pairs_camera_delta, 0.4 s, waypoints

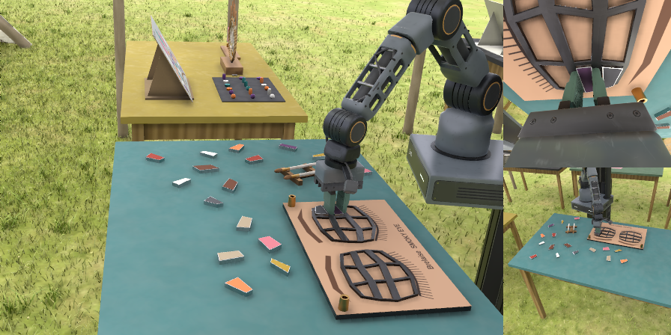R 189 86 1358, -5 92 40, -96 6 -27, 19. Base. Camera 1441, 5 -92 -40

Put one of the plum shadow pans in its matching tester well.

position x=+0 y=-1 z=+0 grip=+15
